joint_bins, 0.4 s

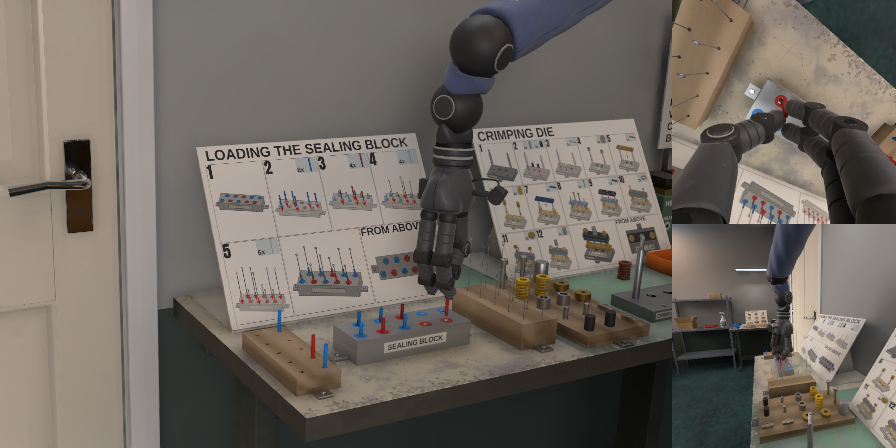R joints 122 29 -125 114 -59 21 83, 698 -105 98, -3 8 -100, 3 100 8, 0, tips 0 -9 177, 15 10 179, -15 8 177. Torso joints 568. Base. Camera 167 1181 559, 47 -84 -26, -87 -50 3

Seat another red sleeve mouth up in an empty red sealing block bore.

126 128 129 128 127 126 128 0 128 128 128 128 128 128 128 128 128 128 128 128 128
